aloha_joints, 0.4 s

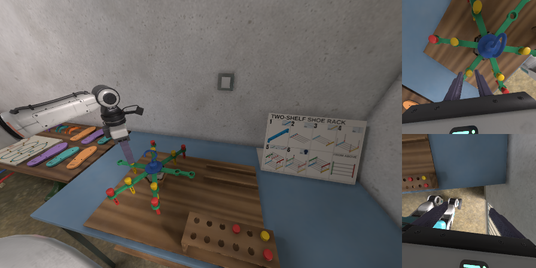R joints 125 73 -89 122 -61 113 -125, 310 -320 320, 0 0 -100, 0 -100 0, 128. L joints 83 85 -76 101 90 -97 -15, 389 489 163, 0 0 -100, -51 -86 0, 36. Torso joints 364. Base. Camera 150 40 552, 75 37 -55, 44 -90 0
[1.444, 1.485, -1.329, 1.754, 1.578, -1.686, -0.267, 0.28, 2.186, 1.277, -1.551, 2.126, -1.069, 1.977, -2.185, 1.00, 0.364, 0.000, 0.000, 0.000]

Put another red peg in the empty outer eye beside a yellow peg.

[1.455, 1.514, -1.280, 2.007, 1.636, -1.734, -0.039, 0.28, 2.186, 1.277, -1.551, 2.125, -1.070, 1.976, -2.186, 1.00, 0.363, 0.000, 0.000, 0.000]
